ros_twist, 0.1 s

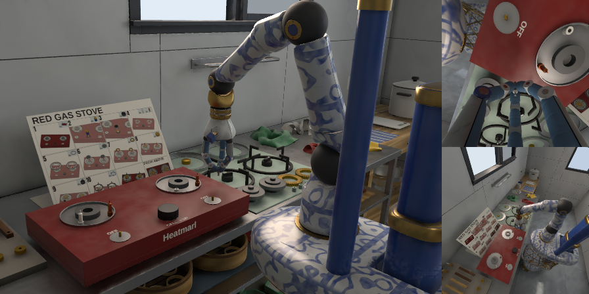R 398 52 127, 0 -1 -100, 100 -1 0, 4, tips 0 -9 146, 8 4 146, -10 5 146. Base. Camera -424 904 576, 66 -69 -31, -71 -70 4

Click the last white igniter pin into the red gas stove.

twist: {linear: {x: 0.067, y: 0.226, z: 0.025}, angular: {x: -0.01, y: 0.03, z: -0.01}}
gripper: {position: 0.000}
thumb: {thumb_x: 0.000, thumb_y: 0.000, thumb_z: 0.000}
index: {index_x: 0.000, index_y: 0.000, index_z: 0.000}
middle: {middle_x: 0.000, middle_y: 0.000, middle_z: 0.000}
cmd_vel: {linear: {x: 0.000, y: 0.000}, angular: {z: 0.00}}
